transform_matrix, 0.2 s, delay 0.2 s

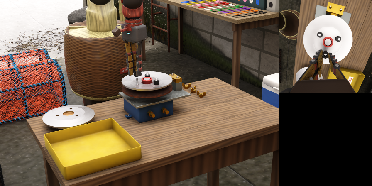R 633 -278 190, 0 0 -100, 100 1 0, 20. Base. Camera 1846 -1271 727, -71 59 -37, 65 76 -4
matrix: -0.007 1.000 0.003 0.633 1.000 0.007 0.004 -0.278 0.004 0.003 -1.000 0.190; gripper: 0.020
base: 0.000 0.000 0.000

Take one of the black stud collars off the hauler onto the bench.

matrix: -0.007 1.000 0.003 0.632 1.000 0.007 0.004 -0.275 0.004 0.003 -1.000 0.194; gripper: 0.000
